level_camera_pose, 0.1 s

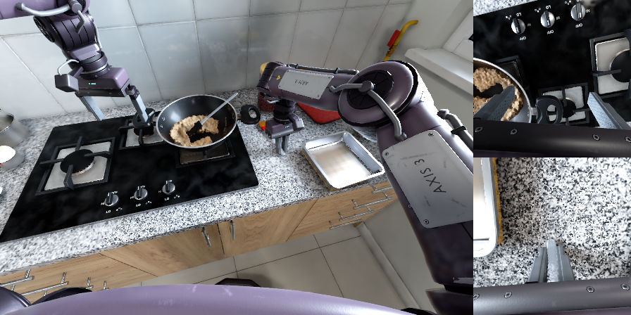R 162 528 453, 8 97 -22, -93 0 -36, 12. L -304 331 399, 0 100 0, -100 0 5, 110. Base. Camera 542, 0 79 62, 100 0 0
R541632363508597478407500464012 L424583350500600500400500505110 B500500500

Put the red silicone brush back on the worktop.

R540632363508597479407500464000
